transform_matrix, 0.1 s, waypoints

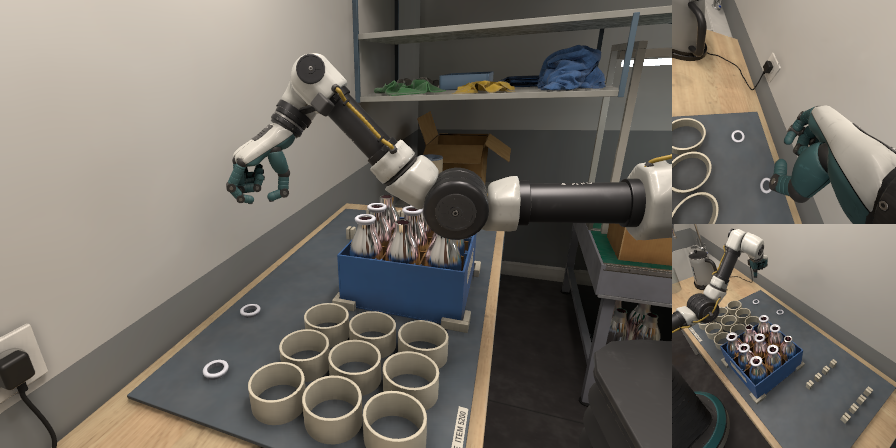R 682 -207 1196, 4 6 -100, 82 56 6, 12, tips 17 28 107, 18 66 108, 6 44 74, -10 40 66, -21 39 60. Base. Camera 408 422 1409, 20 -91 -36, -98 -20 -5
matrix: -0.565 0.824 0.041 0.682 0.825 0.563 0.055 -0.207 0.023 0.065 -0.998 1.196; gripper: 0.012; thumb: 0.017 0.028 0.107; index: 0.018 0.066 0.108; middle: 0.006 0.044 0.074; ring: -0.010 0.040 0.066; little: -0.021 0.039 0.060
base: 0.000 0.000 0.000

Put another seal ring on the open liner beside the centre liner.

matrix: -0.567 0.823 0.044 0.683 0.824 0.564 0.057 -0.207 0.022 0.068 -0.997 1.155; gripper: 0.013; thumb: 0.017 0.027 0.107; middle: 0.006 0.044 0.073
